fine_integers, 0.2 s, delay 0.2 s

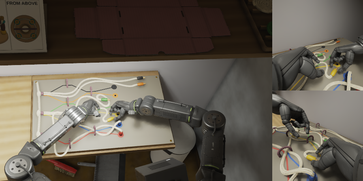R 581 -22 28, -19 54 -82, 95 32 0, 13, tips 12 21 104, 13 57 105, 5 37 62, -8 34 55, -18 33 50. L 589 50 80, -8 -57 -82, -99 14 0, 13, tips 12 -22 104, 13 -58 105, 5 -36 62, -8 -34 56, -18 -33 50. Base. Camera -134 275 1385, 50 -27 -82, -28 -95 14
58050,-2220,2803,-15131,-21162,-4717,1269,1247,2148,10412,1258,5696,10543,485,3658,6232,-797,3369,5508,-1819,3286,5039,58880,4996,7958,17249,-19779,5491,1268,1236,-2164,10448,1283,-5754,10544,514,-3630,6219,-823,-3396,5562,-1767,-3260,4992,0,0,0

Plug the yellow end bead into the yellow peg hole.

57975,-1785,1089,-15331,-21047,-4820,1255,1190,2151,10413,1240,5687,10542,473,3670,6255,-797,3370,5513,-1809,3286,5050,58869,4969,7956,17243,-19772,5487,1246,1222,-2169,10451,1247,-5687,10546,507,-3606,6197,-829,-3348,5544,-1744,-3252,4994,4,-3,2
